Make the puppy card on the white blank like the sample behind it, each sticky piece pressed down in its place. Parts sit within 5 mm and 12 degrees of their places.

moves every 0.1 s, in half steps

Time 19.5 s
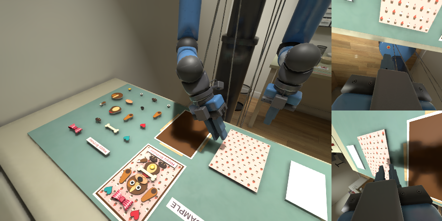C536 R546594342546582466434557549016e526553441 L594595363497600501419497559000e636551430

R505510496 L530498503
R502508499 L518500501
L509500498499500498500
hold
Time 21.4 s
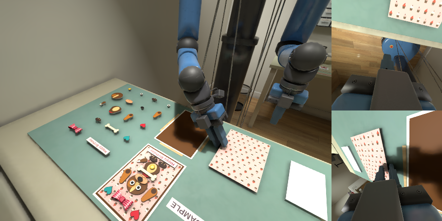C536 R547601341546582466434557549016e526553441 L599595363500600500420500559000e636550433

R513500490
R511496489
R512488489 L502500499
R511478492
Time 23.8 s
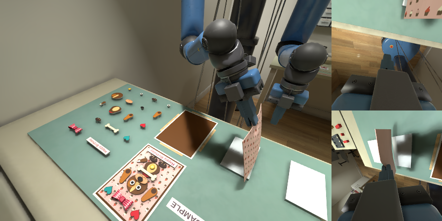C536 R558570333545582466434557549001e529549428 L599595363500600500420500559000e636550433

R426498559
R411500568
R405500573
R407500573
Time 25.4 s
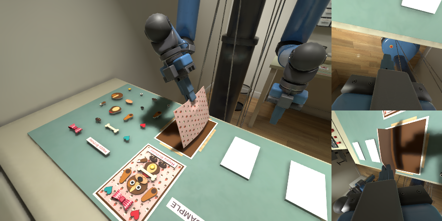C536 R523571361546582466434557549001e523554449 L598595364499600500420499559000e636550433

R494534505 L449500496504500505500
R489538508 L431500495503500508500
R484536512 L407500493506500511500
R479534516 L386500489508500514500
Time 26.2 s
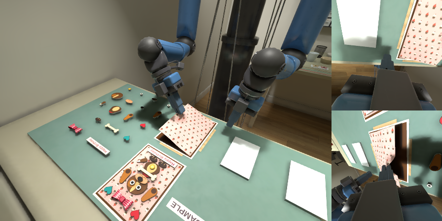C536 R515588366546582466434557549001e525554455 L555596360483598509421481558000e622554408

R493534508500500500500 L376500489508500517500
R496526505 L379498489507498515500
R498518501 L397498490505498514500
R498510501 L421500492504500512500
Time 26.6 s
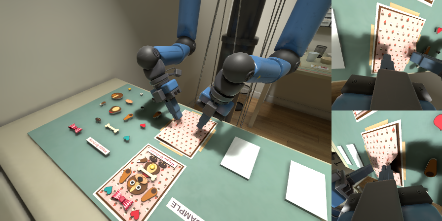C536 R514594367546582466434557549001e526554457 L530596358473595514423470557000e608553398

R500504500 L448500494503500508500
L469498496502500506500
L486502498
L497506500
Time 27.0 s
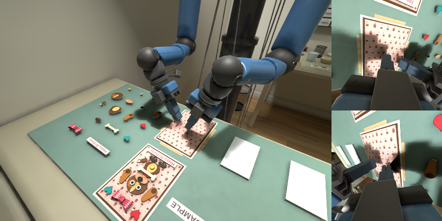C536 R514595367546582466434557549001e526554457 L521596357469594516425466556000e604551395

hold
hold
L500500500
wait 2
R501500502 L498500501
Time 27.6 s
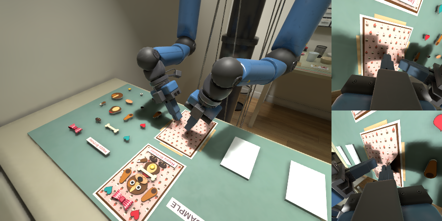C536 R514595367546582466434557549001e526554456 L522597357469594516425465556000e604551395

R502502503 L497502502
R502502503 L495504504
R501502502500500500515 L495506504
L494508505
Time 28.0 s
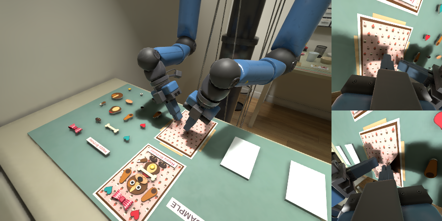C536 R514595367546582466434557549001e526554457 L521598358469594516425465556000e603551395

L494510505
L494510505
L494510505
L495508504
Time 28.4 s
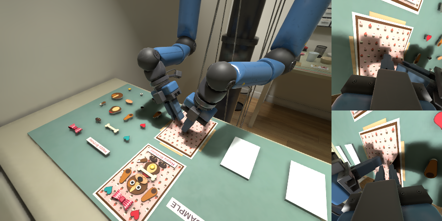C536 R514595367546582466434557549016e526554457 L519600359469594516425465556000e603551395

L497508502
L500508503
L501508502
L500508500
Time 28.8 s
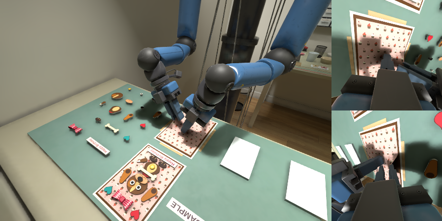C536 R514595367546582466434557549016e526554457 L519602360469594516425465556000e603551395

R500500500 L502508499
R500502500 L502510499
R498504501 L502512499
R490510507
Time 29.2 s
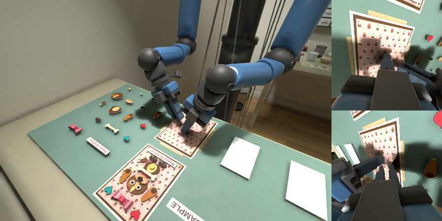C536 R514596368546582466434557549016e526554457 L519602360469594516425465556000e603551395

R480516513
R475508517
R475496517
R480486513
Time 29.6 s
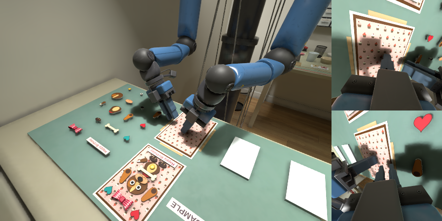C536 R509597372546582466434557549016e527554458 L519602360469594516425465556000e603551395

R486484508
hold
R497498500
R499500498
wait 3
R498500497
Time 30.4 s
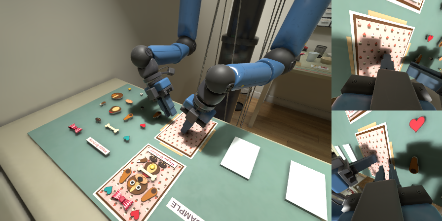C536 R508595373546582466434557549016e526554458 L519602360469594516425465556000e603551395

hold
R499502496
hold
R499500498
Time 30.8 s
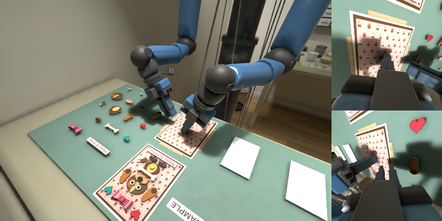C536 R508595372546582466434557549016e526554457 L519602360469594516425465556000e603551395

hold
R494500502504500505500 L502510499
R486502508511500514500 L502506499
R476504518521500527517 L502498499
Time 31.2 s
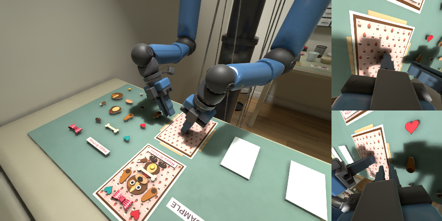C536 R506595374539587471430549552016e526554457 L519602360469594516425465556000e603551395

R466504528529500538500 L502492499
R460506533534500545500 L508480501499500498500
R460508533534500545500 L524468502498500497500
R468508527528500537500 L545470503496500495500
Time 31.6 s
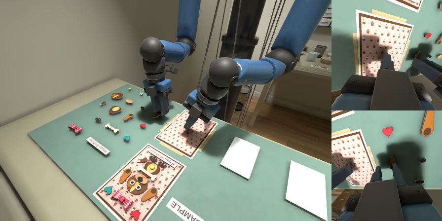C536 R497597380509599494420511560033e526554455 L522597360470594515424467556000e604552396

R479508519518500524500 L565484503497500492500
R488508511510500513500 L586496504496500491500
R495508504 L603500507493500488500
R498506501501500502500 L613502507493500485540
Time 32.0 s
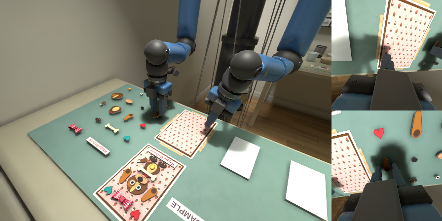C536 R495599382501600500420500560033e526554455 L543596361478597511422476558000e615554402

L618502506493502485540
L618502506493502488540
L618502506492500486540
L618502506493500485540
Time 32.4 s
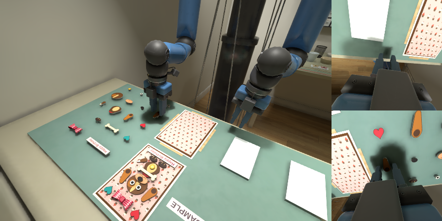C536 R495599383500600500420500560033e526554455 L568596362488599506420486559029e628554414

L618502506493500485540
L610500506493502488540
L596498504493502488540
L575496503494500489529
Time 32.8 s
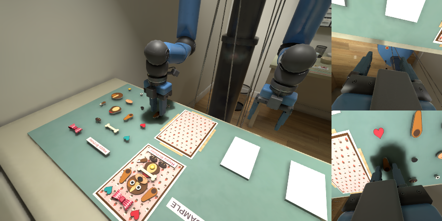C536 R495599383500600500420500560033e526554455 L591595363496600502420496560086e635552427

L557496502497500492500
L538498501498500494500
L523500500
L513500500
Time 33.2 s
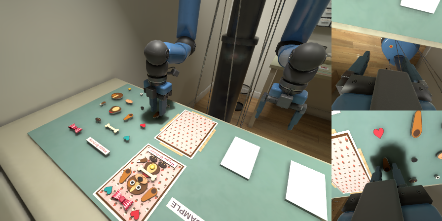C536 R495599383500600500420500560033e526554455 L599595364499600500420499560094e636550433

L504500499499500498500
hold
L500500500
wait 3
R502500503
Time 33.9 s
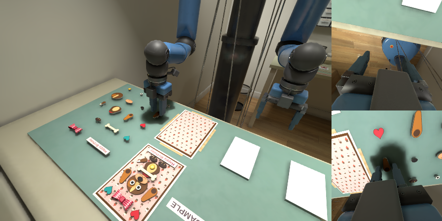C536 R495599383500600500420500560033e526554455 L599595364500600500420500560094e636550433

hold
hold
hold
R500504500500498500500
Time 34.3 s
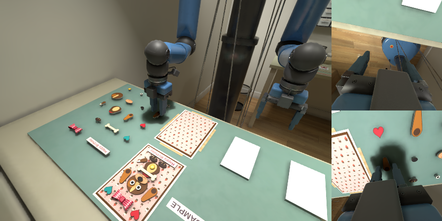C536 R495599383500600500420500560033e526554455 L599595364500600500420500560094e636550433

R500508500
R500510500
R500510500
R500506500
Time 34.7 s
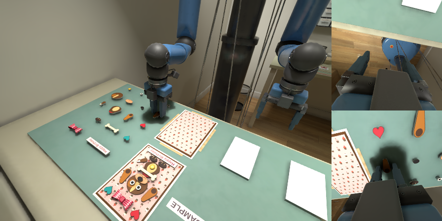C536 R495601383500600500419500559033e526554455 L599595364500600500420500560094e636550433

R500502500
hold
R500500500498500501485
hold
R500500500500500500500
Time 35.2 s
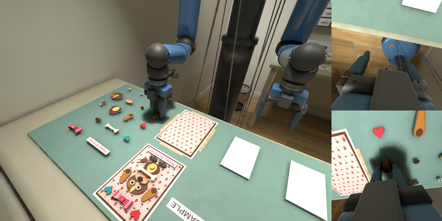C536 R495601383500600500419500559033e526554456 L599595364500600500420500560094e636550433

hold
hold
hold
R500496500
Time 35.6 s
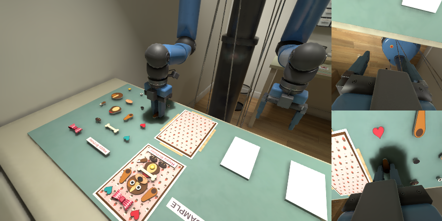C536 R495601383500600500420500559021e526554456 L599595364500600500420500560094e636550433

R500490500500500500496
R506482495
R519474485500504500500
R533476470500508500500
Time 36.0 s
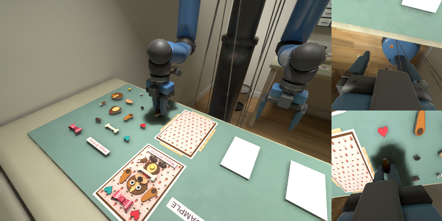C536 R498597381500600500421500561021e526554454 L599595364500600500420500560094e636550433

R546486455500510500500
R560496444500512500500
R570500434500516500500
R575500430499518498500
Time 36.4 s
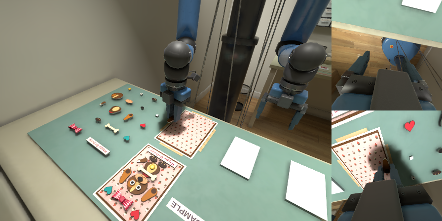C536 R512596367499600500428499569021e525554446 L599595364500600500420500560094e636550433

R577500429499516498500
R570502434499514498500
R560504444499514498500
R544512459499510498500
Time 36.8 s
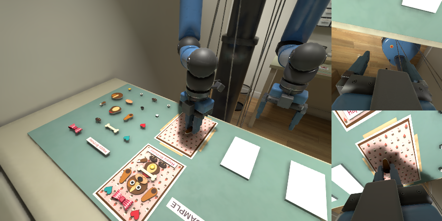C536 R526597354500600500436500577021e527551434 L599595364500600500420500560094e636550433

R528520474500506500500
R515520486500504500500
R505514494
R500508500
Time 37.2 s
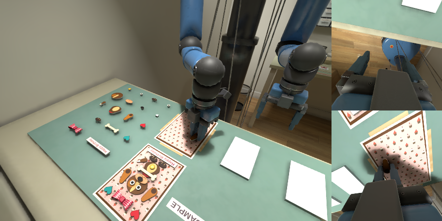C536 R529601351500600500437500578021e528550431 L599595364500600500420500560094e636550433

hold
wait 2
R501502502
R501504502
R501504502
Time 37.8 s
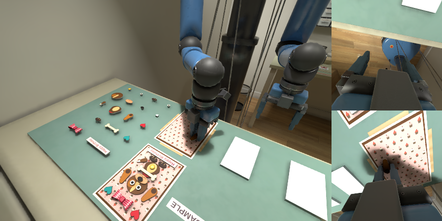C536 R529601351500600500437500578021e528550431 L599595364500600500420500560094e636550433

R501504502500500500510
R500504500500500500506
R500502500
hold
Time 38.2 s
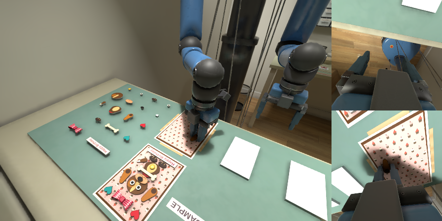C536 R529602352500600500437500578029e528550431 L599595364500600500420500560094e636550433

R500498500
R500494500
R503488498499500498500
R513488490498500494500
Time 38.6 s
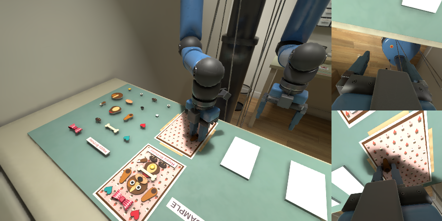C536 R529601351500600500437500578027e528550431 L599595364500600500420500560094e636550433

R519494483497500490500
R521498481499500488500
R516498485498500491500
R508500491
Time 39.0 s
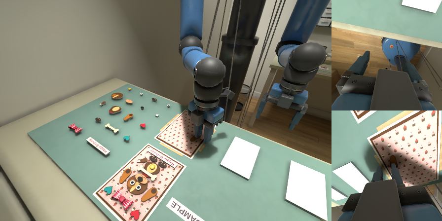C536 R533600348508600498438506578027e528549428 L599595364500600500420500560094e636550433

R502506499499500498500
R501506502
hold
hold
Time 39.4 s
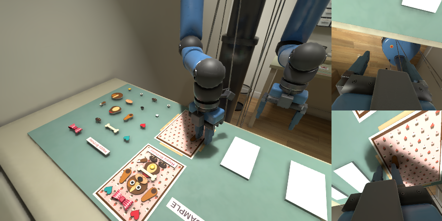C536 R534601347508600498438507578027e528549428 L599595364500600500420500560094e636550433

R500498500502500509500
R497492502505500516500
R485478507504498512500
R469468516501496504506
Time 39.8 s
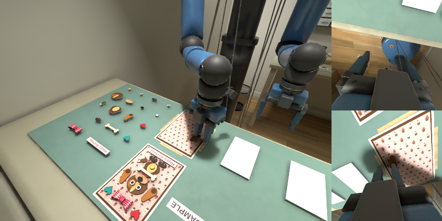C536 R532598348500600500436500577027e529549427 L599595363500600500420500560094e636550433

R448478524500494500500
R430492533500492500500
R413498541500492500500
R404500546500490500500
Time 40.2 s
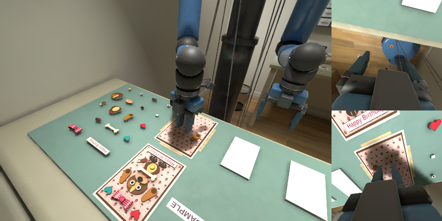C536 R515596356500600500432500573027e525551434 L599595364500600500420500560094e636550433

R400500546500488500500
R400500546501490502500
R401500548501490502500
R401500548501488502500
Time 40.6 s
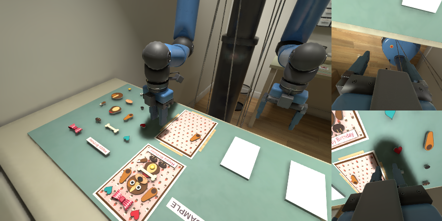C536 R493596367501600500426501567033e521552440 L599595364500600500420500560094e636550433

R398500548501488502500
R401500545500490500500
R415502540500492500500
R431504532501492502500
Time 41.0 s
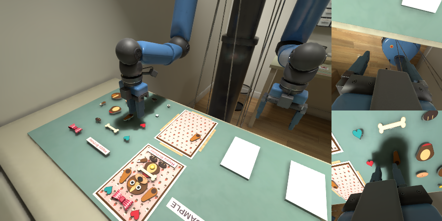C536 R473596376501600500421501561033e516552442 L599595364500600500420500560094e636550433

R451506522
R471508512500498503500
R488510504
R497510502
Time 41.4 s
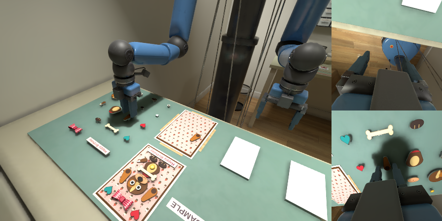C536 R467598379500600500420500560033e515552442 L599595364500600500420500560094e636550433

hold
hold
hold
R499504498500498500500
R499508498
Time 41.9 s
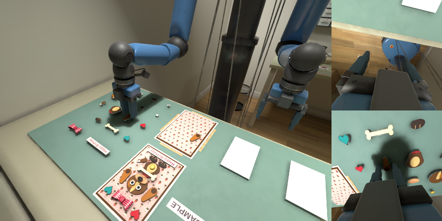C536 R467599379500600500419500559033e515552442 L599595364500600500420500560094e636550433

R499510498
R500510500
R500506500
hold
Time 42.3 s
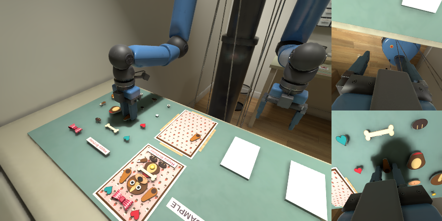C536 R467601379500600500420500559033e515552442 L599595364500600500420500560094e636550433

hold
R500500500500500500485
hold
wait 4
R500498500
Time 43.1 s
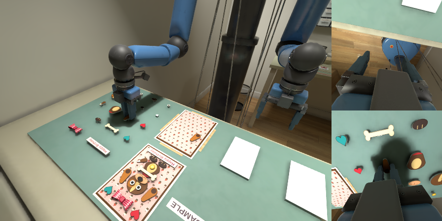C536 R467601379500600500420500559021e515552442 L599595364500600500420500560094e636550433

R500494500500500500496
R503486500
R515478496500498500500
R531474491500496500500
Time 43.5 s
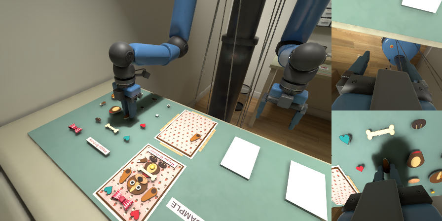C536 R468598378500600500419500559021e515552442 L599595364500600500420500560094e636550433

R551480484502492499500
R570492477502488499500
R588498473500486500500
R595500470499486498500
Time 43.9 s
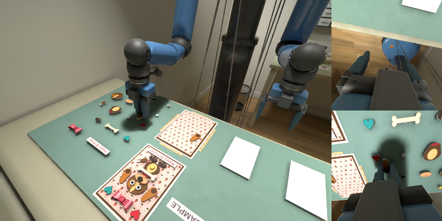C536 R483596374499600500415499552021e519553443 L599595364500600500420500560094e636550433

R600500469499486498500
R597500469499484498500
R585504473499486498500
R567510476500490500500
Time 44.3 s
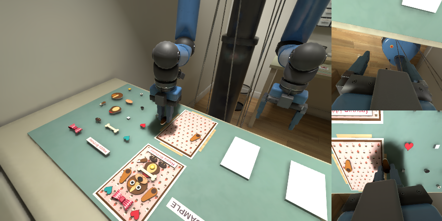C536 R504596367500600500409500542021e523553443 L599595364500600500420500560094e636550433

R546516485500494500500
R528520491499496498500
R512518496
R503512498
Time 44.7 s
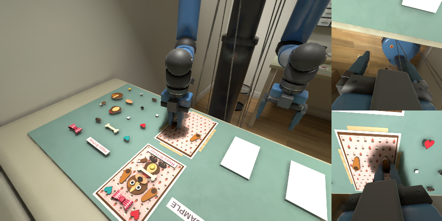C536 R511600365500600500408500539021e525553443 L599595364500600500420500560094e636550433

R500506500
hold
hold
R501500502
R501502502
